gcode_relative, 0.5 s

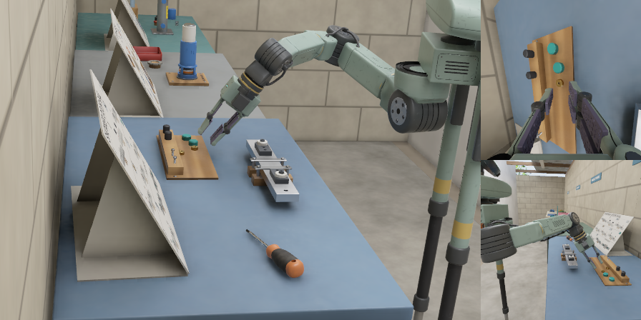R 729 24 56, 58 3 -82, -81 -13 -57, 27. Base. Camera 572 1896 681, 4 -94 -35, -100 -6 7

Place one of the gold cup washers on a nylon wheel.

G91 G1 X17.4 Y-1.1 Z-7.0 A-1.1 B15.8 C-0.1 S27.5
